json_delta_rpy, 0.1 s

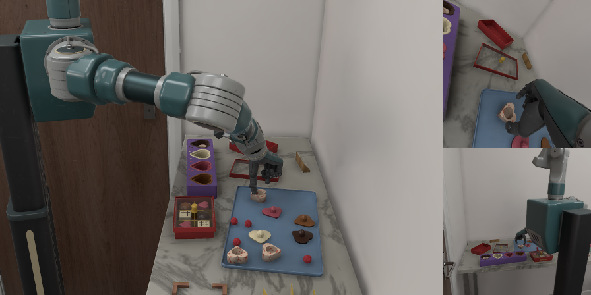R 538 -92 50, 1 -2 -100, 79 62 -1, 36, tips 15 12 124, 15 82 125, 6 43 74, -10 40 66, -21 39 59. Base. Camera 97 -1210 716, 25 87 -42, 96 -27 1

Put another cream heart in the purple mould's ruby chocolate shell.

{"arm": {"position": {"x": 0.0, "y": -0.7, "z": -5.3}}}
